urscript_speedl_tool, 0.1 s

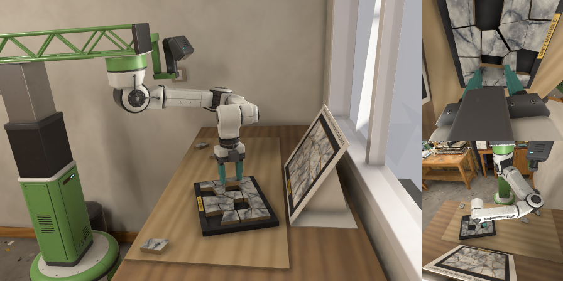R 31 528 1034, -1 100 0, -94 0 -34, 52. Base. Camera 605, -3 35 94, 100 7 0

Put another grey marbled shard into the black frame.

speedl(in_tool([0.024, 0.005, 0.001, 0.00, 0.00, 0.00]), a=5)
rq_move(139)
set_base([0.000, 0.000, 0.00])
